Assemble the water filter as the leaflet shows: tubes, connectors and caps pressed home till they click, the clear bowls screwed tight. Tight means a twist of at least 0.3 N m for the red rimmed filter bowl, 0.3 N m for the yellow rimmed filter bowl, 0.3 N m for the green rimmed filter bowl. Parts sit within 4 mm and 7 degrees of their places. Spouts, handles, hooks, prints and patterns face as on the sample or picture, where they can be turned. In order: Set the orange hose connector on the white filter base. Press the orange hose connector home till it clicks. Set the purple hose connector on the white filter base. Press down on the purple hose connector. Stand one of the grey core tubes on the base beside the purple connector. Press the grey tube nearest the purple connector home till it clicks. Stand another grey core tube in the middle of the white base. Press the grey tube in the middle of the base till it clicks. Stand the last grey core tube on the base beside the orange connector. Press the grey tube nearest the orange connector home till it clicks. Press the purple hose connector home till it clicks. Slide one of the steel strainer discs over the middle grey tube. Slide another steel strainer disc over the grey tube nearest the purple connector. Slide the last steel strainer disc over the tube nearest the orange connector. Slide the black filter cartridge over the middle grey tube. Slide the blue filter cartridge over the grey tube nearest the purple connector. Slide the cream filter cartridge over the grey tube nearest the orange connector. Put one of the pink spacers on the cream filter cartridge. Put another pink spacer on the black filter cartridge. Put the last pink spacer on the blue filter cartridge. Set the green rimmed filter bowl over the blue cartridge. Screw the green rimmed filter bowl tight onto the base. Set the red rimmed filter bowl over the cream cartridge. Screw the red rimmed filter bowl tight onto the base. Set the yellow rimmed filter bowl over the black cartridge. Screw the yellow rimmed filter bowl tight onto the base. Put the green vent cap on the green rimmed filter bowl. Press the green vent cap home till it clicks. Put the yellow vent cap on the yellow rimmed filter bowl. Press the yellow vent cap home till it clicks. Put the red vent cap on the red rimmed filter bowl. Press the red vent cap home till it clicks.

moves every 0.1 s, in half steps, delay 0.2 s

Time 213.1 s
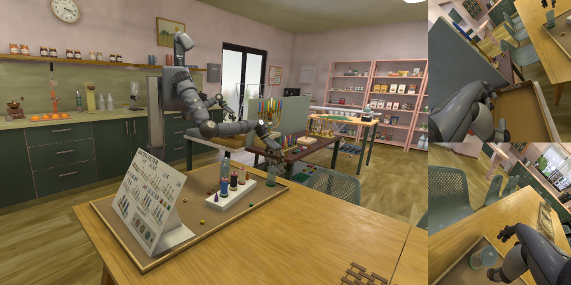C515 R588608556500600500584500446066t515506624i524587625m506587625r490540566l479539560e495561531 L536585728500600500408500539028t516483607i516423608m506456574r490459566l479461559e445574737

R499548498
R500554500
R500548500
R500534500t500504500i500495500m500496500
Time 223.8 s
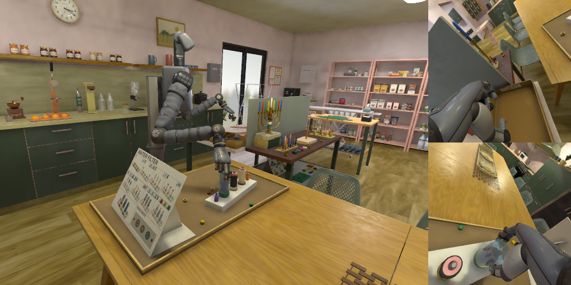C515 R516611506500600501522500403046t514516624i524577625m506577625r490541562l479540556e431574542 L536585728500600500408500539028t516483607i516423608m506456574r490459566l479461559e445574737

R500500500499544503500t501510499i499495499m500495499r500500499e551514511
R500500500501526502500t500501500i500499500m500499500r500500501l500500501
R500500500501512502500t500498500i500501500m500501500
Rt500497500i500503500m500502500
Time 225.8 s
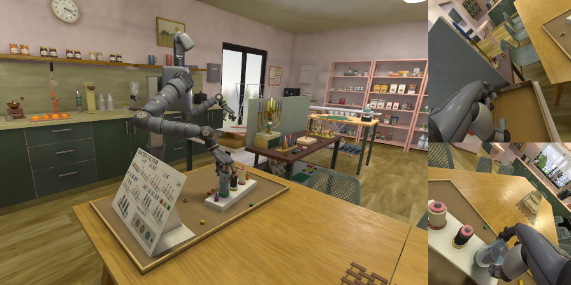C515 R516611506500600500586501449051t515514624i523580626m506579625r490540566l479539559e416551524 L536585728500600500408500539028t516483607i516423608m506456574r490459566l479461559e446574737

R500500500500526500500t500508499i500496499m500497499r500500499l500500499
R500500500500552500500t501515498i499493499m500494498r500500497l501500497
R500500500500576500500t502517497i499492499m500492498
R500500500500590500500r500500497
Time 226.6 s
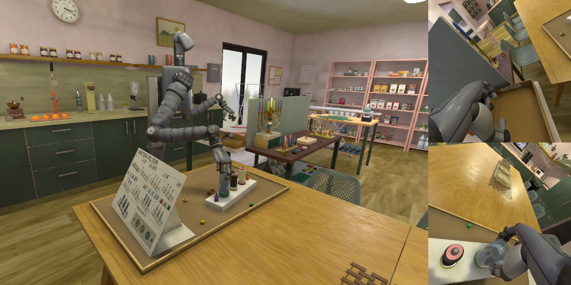C515 R516611506501600501537500407046t515517624i524578625m506577625r490540561l479539555e425571542 L536585728500600500408500539028t516483607i516423608m506456574r490459566l479461559e445574736

R500500500500572500500e581532530
R500500500501552502500t501511499i499494500m500494499r500500499l500500499
R500498500501530502500t500503500i500499500m500499500r500499501l500500501
R500500500501514502500t500499500i500501500m500501500
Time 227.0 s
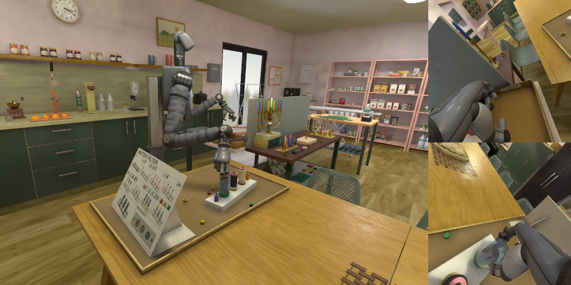C515 R516611506501600500480501402046t515517624i524578625m506577625r490541558l479540553e444582552 L536585728500600500408500539028t516483607i516423608m506456574r490459566l479461559e445574736

R500500500500506500500t500498500i500502500m500502500
Rt501497500i500503500m500503500
Rt501496500i500504500m500504500
hold
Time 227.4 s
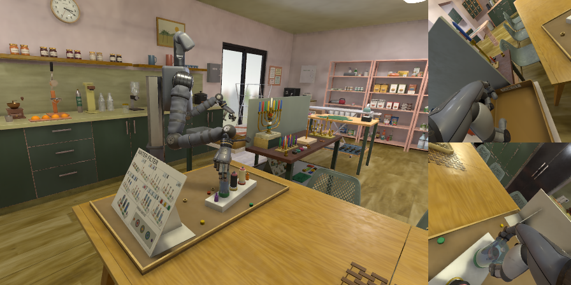C515 R516611506500600501469501405050t514515624i524580626m506579626r490540560l479540554e449583553 L536585728500600500408500539028t516483607i516423608m506456574r490459566l479461559e445574737

R499500498500498500500r500500503l500500502
R499500498500482500500l500499504
R500500500500460500500t500499500r500501503
R498500501500436500500i499500500r500501503l501500503e425474470
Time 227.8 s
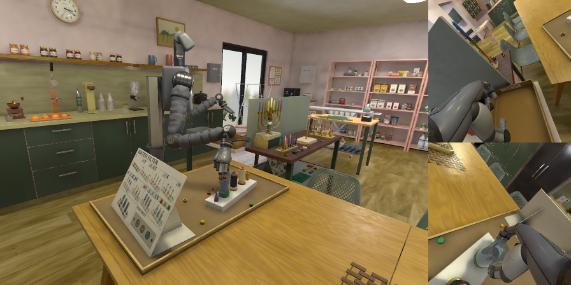C515 R516611506500600501470501405057t515511624i524583625m506583625r490540560l479540554e449583553 L536585728500600500408500539028t516483607i516423608m506456574r490459566l479461559e445574737

R497498499500416500500r500500502
R497498499500406500500r500500502l500500502
R500500500499404498500r500500502l500500501e406430441
R500500500501404497500
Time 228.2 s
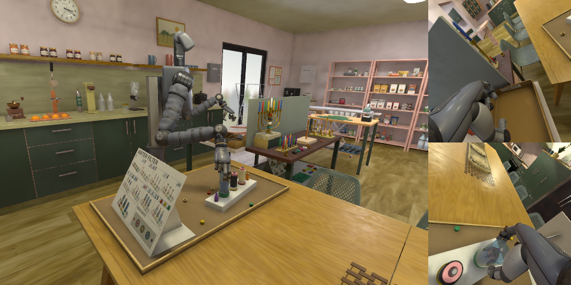C515 R516611506499600500521501402057t515511624i524583625m506583625r491540564l479539559e435578547 L536585728500600500408500539028t516483607i516423608m506456574r490459566l479461559e445574737

R500498500501404497500t500502500i500498500m500498500
R499498498501416497500t500505500i500495500m500495500
R499498498499432498500m500495500
R502500499499456498500t500505500i500495500m500495500e490436450
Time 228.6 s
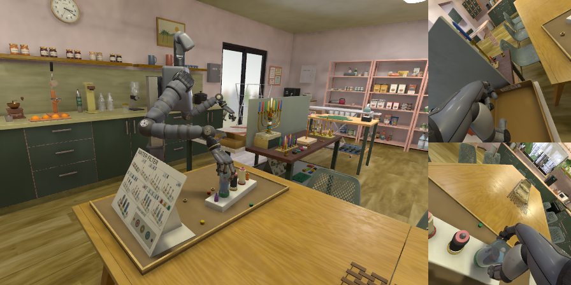C515 R516611506499600500574501433057t515511624i523583625m506583625r491540566l479539560e418561533 L536585728500600500408500539028t516483607i516423608m506456574r490459566l479461559e445574737

R502500499t500504500i500495500m500500499
R500500500502514499500i500499500m500498500
R498500501500540500500t501510499i500497500m500496499r500500498l500500498
R501500502500564500500t502517497i499494499m500492498r500500497
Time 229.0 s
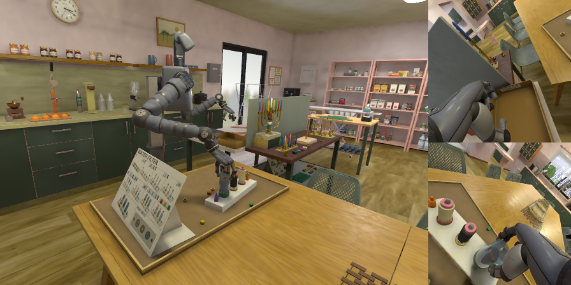C515 R516611506500600500592500460049t515514624i523578626m506579625r491540566l479539560e415548523 L536585728500600500408500539028t516483607i516423608m506456574r490459566l479461559e446574737

R500500500500584500500t502517497i499492499m500491498l501500497
R502500499500594500500t502517497i499490499m500489498r499500497
R502500499499596503500r499500497l501501497e582582566
R502500499499598503500t502517497m500490498
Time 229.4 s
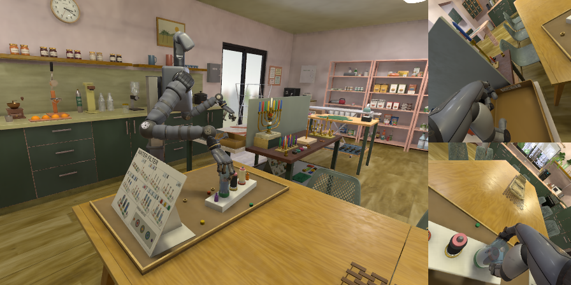C515 R516611506501600501561500421046t515517624i524578626m506578625r491540563l479539557e419564535 L536585728500600500408500539028t516483607i516423608m506456574r490459566l479461559e446574737

R500500500501596502500t502518497r500500497l500500498
R500500500500582500500l500500498e590540537
R500500500499564503500t502516498i499492499m500492498
R500498500499542503500t501507499i500497499m500496499
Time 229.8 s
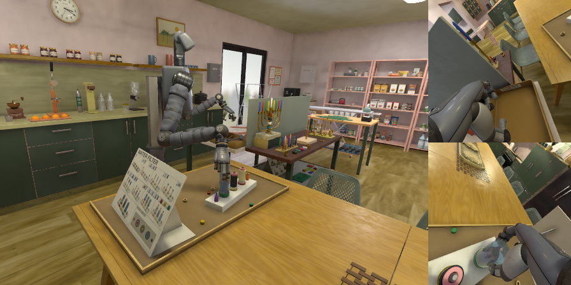C515 R516612506501600501496501400046t515516624i524577626m506577625r490540560l479540554e438579549 L536585728500600500408500539028t516483607i516423608m506456574r490459566l479461559e445574736

R500498500501522502500t500499500i500501500m500501500r500500501l500500501
R500500500500508500500t500498500i500502500m500502500
Rt500497500i500503500m500503500
Rt501497500i500504500m500504500
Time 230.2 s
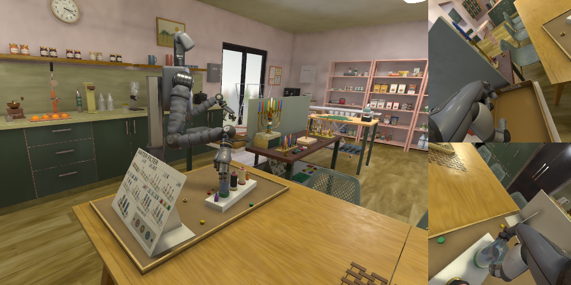C515 R516611506500600500470500405049t514515624i524578626m506578626r490540560l478540554e448583553 L536585728500600500408500539028t516483607i516423608m506456574r490459566l479461559e445574736

Rt501496500i500505500m500504500r500500502l501500502
Rt500497500i500503500
R500500500500492500500t500499500m500501500r500500502l500500502
R500500500500470500500r500500502l500500502
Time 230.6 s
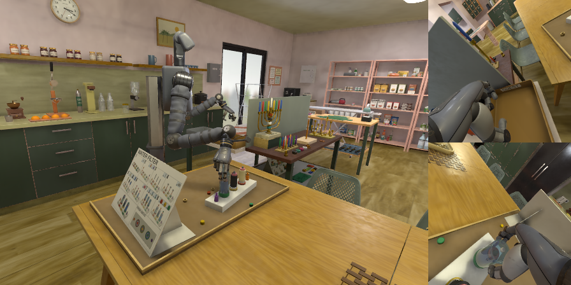C515 R516611506500600500470500405057t515511624i524583626m506583626r490540561l479540555e449583553 L536585728500600500408500539028t516483607i516423608m506456574r490459566l479461559e445574736

R497500499500446500500r500500502
R497500499500424500500r500500502l500500502e413464459
R499498498500410500500r500500502
R500498500502404499500r500500502
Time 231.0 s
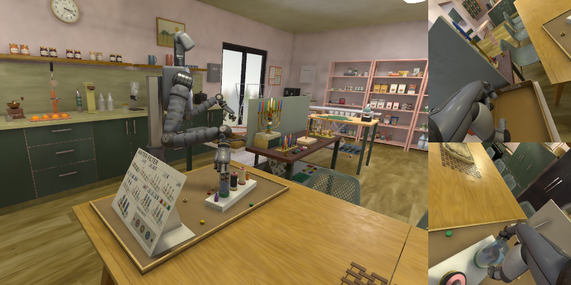C515 R516612506500600500497500400058t515511624i524583626m506583626r490540564l478540557e442581551 L536585728500600500408500539028t516483607i516423608m506456574r490459566l479461559e445574737

R500500500502404499500l501500501e413422436
R500500500501404497500
R500498500501410497500t500505500i499495500m500495500l501499501
R500498500501424497500
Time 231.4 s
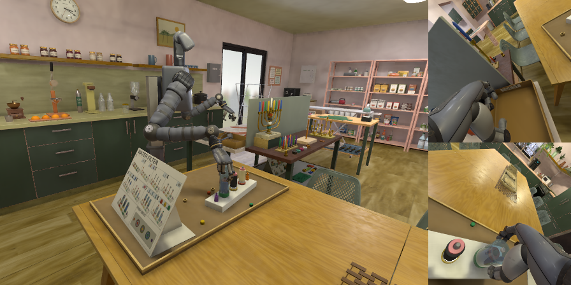C515 R516612506499600500562501422058t515511624i524583626m506583626r490540566l479540559e423568539 L536585728500600500408500539028t516483607i516423608m506456574r490459566l479461559e445574737

R499498498499446498500t500505500m500495500
R501498497499474498500t500504500i500495500m500498500
R500500500502500499500t500499500i501500500m500500499
R501500502502530499500t500505499i500498499m500497499l500500499
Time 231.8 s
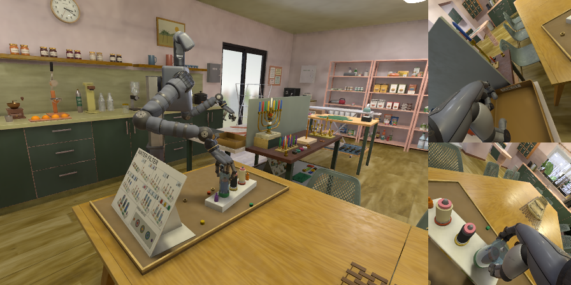C515 R516612506500600500591500458050t515515624i523580626m506579626r490540566l479539560e415550524 L536585728500600500408500539028t516483607i516423608m506456574r490459566l479461559e445574736

R501500502500556500500t501512498i500495499m500494498r500500497l500500498e513568553
R500500500498576501500t502518497i499491499m500491498l500500497
R500500500498590501500r500500497l501500497
R500498500500596500500t502517497i499491499m500490498r500500497
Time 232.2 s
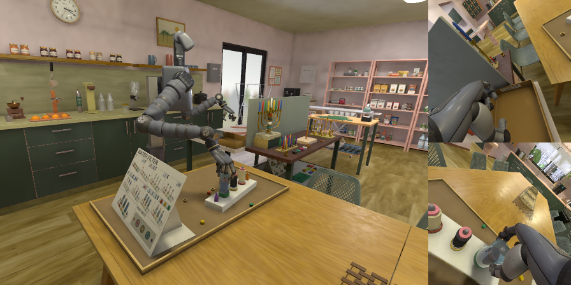C515 R516612506500600501578500437047t514516624i524578625m506578625r490540564l479539558e416556529 L536585728500600500408500539028t516483607i516423608m506456574r490459566l479461559e445574736

R500498500500598500500r500500497l501501498e589578563
R502500499499598503500r500500497l500500498
R500498500499590503500r500500497l500500498
R500498500501572502500l500500498
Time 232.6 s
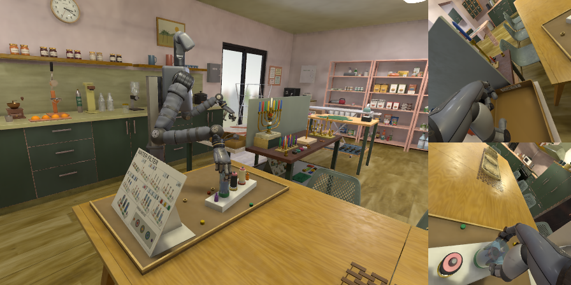C515 R516612506501600501528501404046t515517624i524577625m507577625r490540561l479539556e430575545 L536585728500600500408500539028t516483607i516423608m506456574r490459566l479461559e445574736

R500498500500550500500t501511499i499495499m500495499e557516517
R500498500498530501500t500502500i500499500m500499500r500500501l500500501
R500498500498514501500t500499500i500501500m500501500
R500498500501506502500t500498500i500503500m500502500
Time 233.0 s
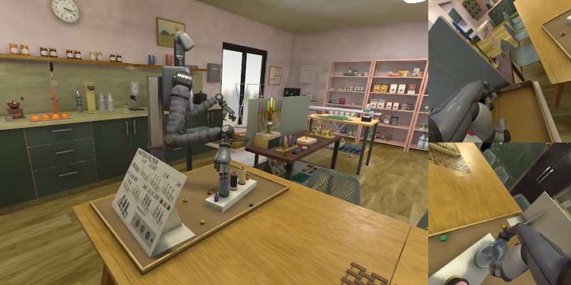C515 R516612506501600501476501403046t514516624i524577625m507577625r491540559l479539553e446583553 L536585728500600500408500539028t516483607i516423608m506456574r490459566l479461559e445574737

Rt501497500i500504500m500503500
R500500500500500500500t501496500i500504500m500504500
Rr500500501l501500501
Rr500500503l500500502
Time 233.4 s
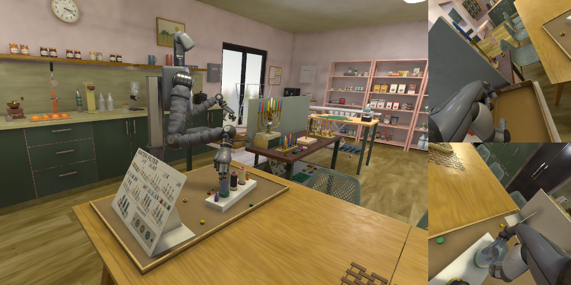C515 R516612506500600500469500405051t514514624i524580625m507579625r491540560l479539554e449583553 L536585728500600500408500539028t516483607i516423608m506456574r490459566l479461559e445574737

R500500500500490500500r500501504
R500500500500470500500l500500502
R500500500500446500500r499501503l500500502
R497500499500424500500e413464461
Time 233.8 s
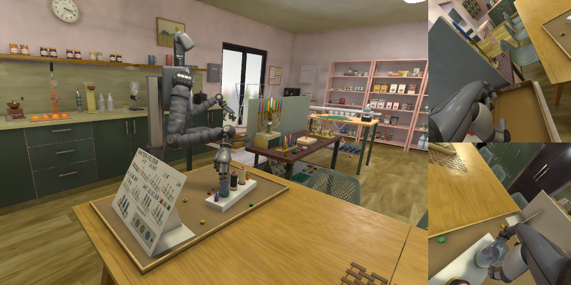C515 R516612506500600500475500403057t515511624i524583625m507582625r491540563l479539556e448583553 L536585728500600500408500539028t516483607i516423608m506456574r490459566l479461559e445574737

R497498499500410500500l500500502
R498498501502404499500r500500501
R500500500501404497500e412422434
R500500500501404497500
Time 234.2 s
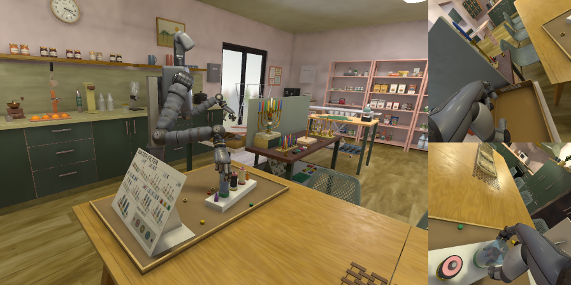C515 R516612506499600500531500405057t515511624i524583625m507582625r490541566l478539559e432576545 L536585728500600500408500539028t516483607i516423608m506456574r490459566l479461559e445574737

R500498500501410497500t500506500i499495500m500495500
R499498498501424497500
R501498497499446498500i500495500m500495500
R502498499499472498500t500504500i500499500m500501500
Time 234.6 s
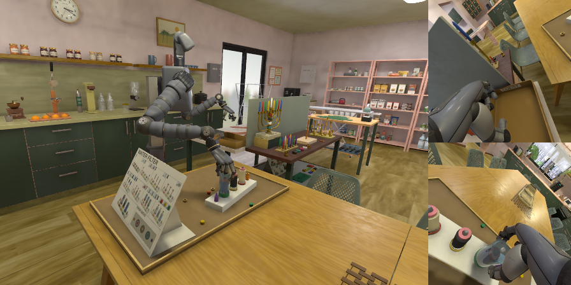C515 R516612506499600500583501445053t515513624i524581625m507580625r490540566l478539559e417558530 L536585728500600500408500539028t516483607i516423608m506456574r490459566l479461559e446574737

R501500502500500500500t500502500i500499500m500499500
R500500500500530500500t501509499i499496499m500496499r500500498l501500499
R500500500500556500500t501515498i499493499m500492498r500500497l501500497
R500500500500578500500t502517497i499492499m499492498e530588572
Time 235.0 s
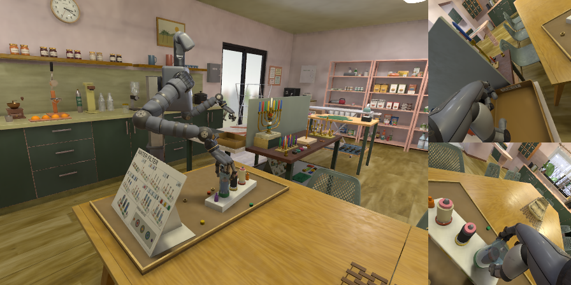C515 R516612506500600500590500457049t514515624i524579625m507579625r490540566l478539559e415549524 L536585728500600500408500539028t516483607i516423608m506456574r490459566l479461559e446574737

R500500500500590500500t502518497i499491499m499491498r500500497
R502500499500596500500r500500497l501500498
R502500499498596501500i499491499m500491498l501501498e588578561
R500500500499596503500r500500497l500501498
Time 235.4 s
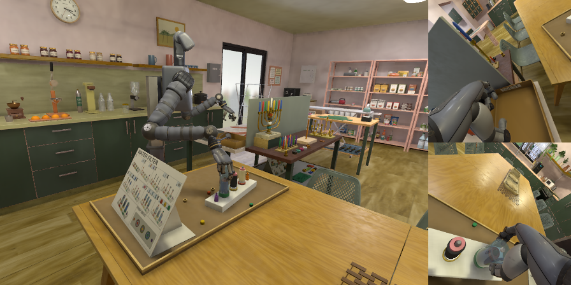C515 R516612506500600501552500415046t515517624i524578625m506577625r490540563l479539556e421567538 L536585728500600500408500539028t516483607i516423608m506456574r490459566l479461559e445574736

R500500500501590502500l500500498
R500498500501572502500r500501497l500500498
R500498500499550503500t501511498i500495499m500495499r500500499l500500499
R500500500499528503500t500502500i500499500m500499500r500500501l500500501e532506505
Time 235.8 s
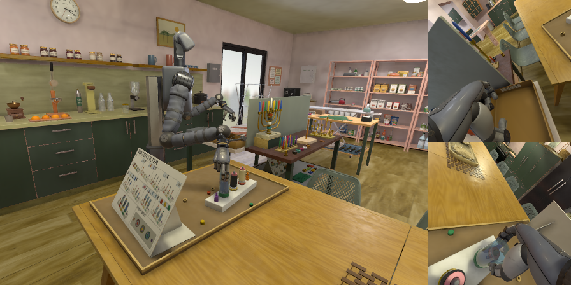C515 R516612506501600501495501400046t514517624i524577625m506577625r490540560l479540554e440581550 L536585728500600500408500539028t516483607i516423608m506456574r490459566l479461559e445574737

R500500500500514500500t500499500i500501500m500501500
Rt501497500i500503500m500502500
Rt501497500i500504500m500503500
Rt501496500i500504500m500504500
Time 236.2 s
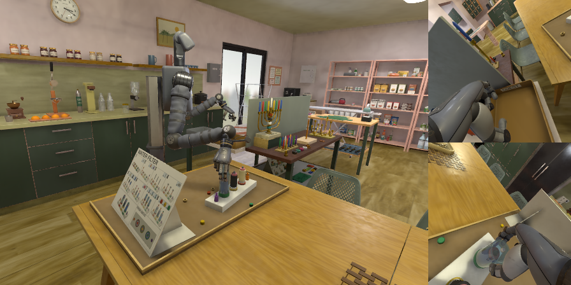C515 R516612506500600500470500405048t514516624i524578625m506578625r490540560l479540554e449583553 L536585728500600500408500539028t516483607i516423608m506456574r490459566l479461559e445574737

Ri500502500m500503500r500500501l501500501
R500498500500492500500r500500502l501499502
R499498498500472500500r500499503l501499503
R497500499500448500500r500499503
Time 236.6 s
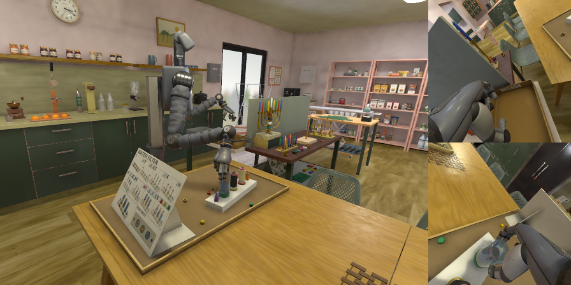C515 R516612506500600500469500405056t515512624i524583625m506582625r490540560l479540554e449583553 L536585728500600500408500539028t516483607i516423608m506456574r490459566l479461559e445574737

R497500499500426500500r500500502l500500502e414466463
R498500501500410500500r500500502l500500502
R500500500500404500500
R500500500501404497500r500500502e410422435
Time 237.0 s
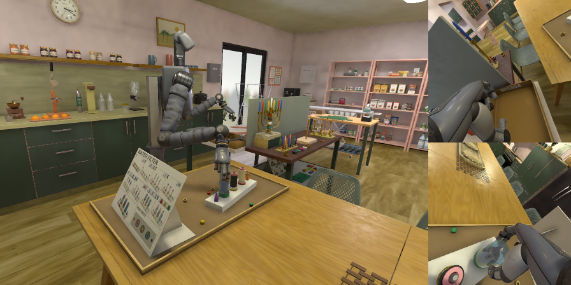C515 R516612506499600500512500401057t515511624i524583625m506583625r490540564l479539558e438579549 L536585728500600500408500539028t516483607i516423608m506456574r490459566l479461559e445574736

R500498500501404497500l500500501
R500498500501408497500t500505500i500495500m500495500
R500498500501422497500
R499498498499444498500t500505500i500495500m500495500
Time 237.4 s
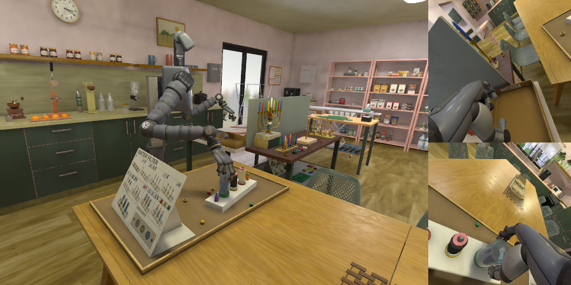C515 R516612506499600500574501432057t515511624i524582625m506583625r490540566l479539559e420564535 L536585728500600500408500539028t516483607i516423608m506456574r490459566l479461559e445574736

R501500497499470498500t500504500i500499500m501500500
R500500500500498500500t500501500m500499500
R500498500500528500500t500508499i499496500m500496499r500501498l500501499
R500500500500552500500t501515498i499493499m500493498r500500497l500500497
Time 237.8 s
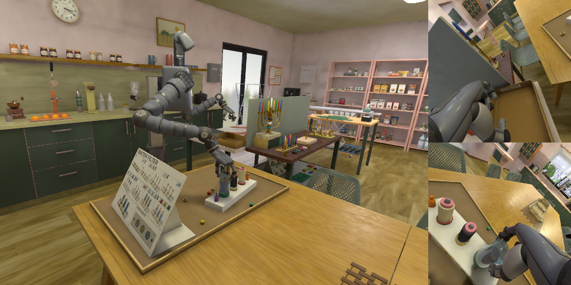C515 R516612506500600500592500461049t515515624i524579625m506579625r490540566l479539559e415549523 L536585728500600500408500539028t516483607i516423608m506456574r490459566l479461559e445574736

R500500500500574500500t502517497i499491499m500491498l501500497e529588568
R500500500500590500500t502518497i499491499m500491498r500500497l501500497
R500500500500596500500i499491499m500491498r500500497l501501497
R500500500500596500500e587576564
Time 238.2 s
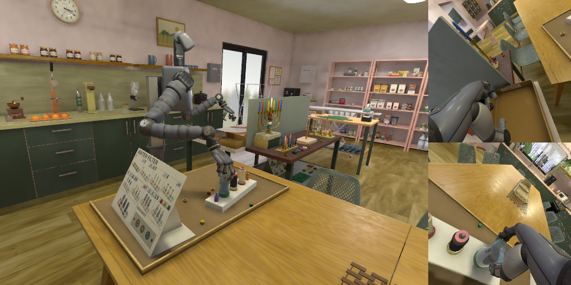C515 R516612506500600500567500426046t515517624i524577625m506578625r491540563l479539557e418561533 L536585728500600500408500539028t516483607i516423608m506456574r490459566l479461559e445574736

R500500500499596503500r500500497l500500498
R500500500499590503500l500500498
R500500500501572502500m499491498r499500497l500500498
R500500500501552502500t501512498i499494499m500494499r500500499e559516517
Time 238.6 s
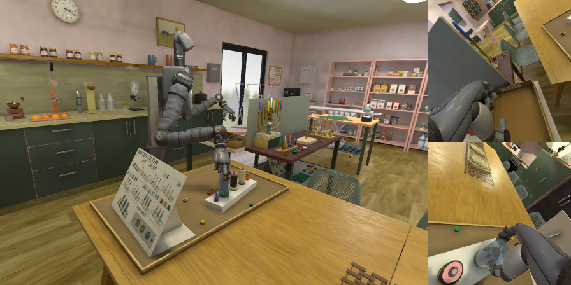C515 R516612506501600500503500400046t515516624i524577625m507578625r491540560l479540554e435578548 L536585728500600500408500539028t516483607i516423608m506456574r490459566l479461559e445574737

R500500500501530502500t500503500i500499500m500499500r500500501l500500501
R500500500498514501500t500499500i500501500m500501500
Rt500498500i500503500m500502500
Rt501497500i500504500m500504500
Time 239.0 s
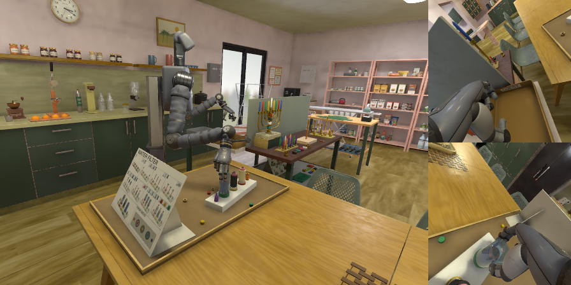C515 R516612506500600501470501404048t514515624i524578625m507578625r491540559l479540553e448583553 L536585728500600500408500539028t516483607i516423608m506456574r490459566l479461559e445574736

Rt501496500i500504500m500504500
Ri500503500r500500501l500500501
R499500498502492499500m500501500r500500503l500499502
R500500500502472499500r500501503l501499503
